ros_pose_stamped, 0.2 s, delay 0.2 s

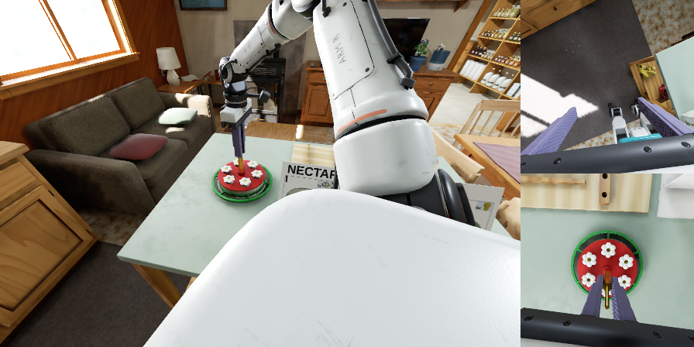R 442 -550 143, 1 0 -100, -17 99 0, 17. L 464 177 409, 0 0 -100, 0 -100 0, 128. Base. Head -62 40. Camera 109 -75 525, 36 -68 -64, -88 -47 0
right_pose: {position: {x: 0.4419, y: -0.5499, z: 0.1431}, orientation: {x: -0.084, y: 0.996, z: 0.000, w: 0.003}}
right_gripper: {position: 0.0171}
left_pose: {position: {x: 0.4636, y: 0.1767, z: 0.4089}, orientation: {x: 1.000, y: 0.000, z: 0.001, w: 0.000}}
left_gripper: {position: 0.1280}
base: {forward: 0.0000, left: 0.0000, turn_left: 0.000}
head: {pan: -1.082, tilt: 0.697}

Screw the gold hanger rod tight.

right_pose: {position: {x: 0.4429, y: -0.5496, z: 0.1421}, orientation: {x: -0.084, y: 0.996, z: 0.000, w: 0.003}}
right_gripper: {position: 0.0281}
left_pose: {position: {x: 0.4640, y: 0.1766, z: 0.4088}, orientation: {x: 1.000, y: 0.000, z: 0.000, w: 0.000}}
head: {pan: -1.081, tilt: 0.697}
